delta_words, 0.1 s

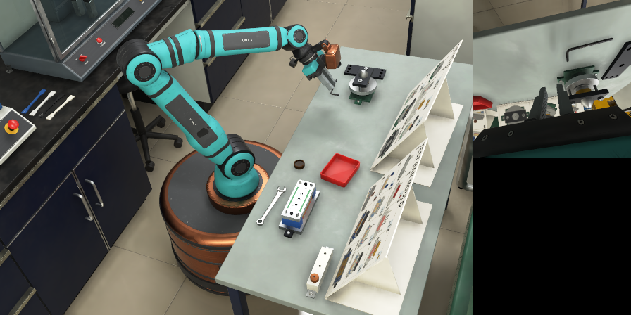R 179 1283 1658, 55 81 -22, 37 0 93, 20. Camera 1370, -9 69 72, 99 13 0

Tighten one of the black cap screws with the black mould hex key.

R right 12 down 21 away 40 tipnear 1 tipright 3
